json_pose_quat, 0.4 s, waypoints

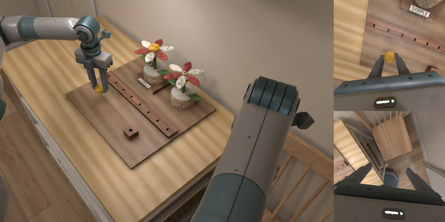R 680 29 278, 0 0 -100, 0 -100 0, 128. L 302 591 77, 0 0 -100, 88 -47 0, 40. Base. Camera 495 -268 862, 6 67 -74, 100 -8 0
{"right": {"position": [0.680, 0.029, 0.278], "rotation": [0.001, 1.000, 0.000, -0.001], "gripper": 0.128}, "left": {"position": [0.302, 0.591, 0.077], "rotation": [0.001, 0.858, 0.513, 0.000], "gripper": 0.040}, "base": [0.000, 0.000, 0.000]}

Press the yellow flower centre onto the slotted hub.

{"right": {"position": [0.681, 0.029, 0.277]}, "left": {"position": [0.443, 0.565, 0.160], "rotation": [0.001, 0.943, 0.333, -0.001], "gripper": 0.025}}
